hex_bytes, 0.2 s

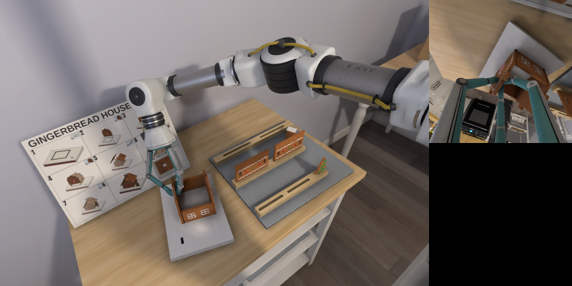R -164 592 432, 16 88 -44, 95 -1 32, 1, tips 0 -10 197, 3 4 198, -4 3 197. Base. Camera 691, -6 68 73, 100 9 0

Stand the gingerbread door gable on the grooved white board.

80F80980C800800800FEB80071A85A92A8B489B6D78A788F800800800
